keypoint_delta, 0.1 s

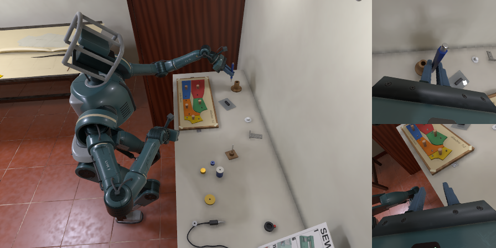R -106 875 793, 22 67 71, 95 1 -31, 44. L 236 844 1222, 76 61 -21, -28 1 -96, 12. Base. Camera 979, -3 72 69, 100 5 0

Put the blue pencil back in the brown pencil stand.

L528503512504500512498500489 B500500500
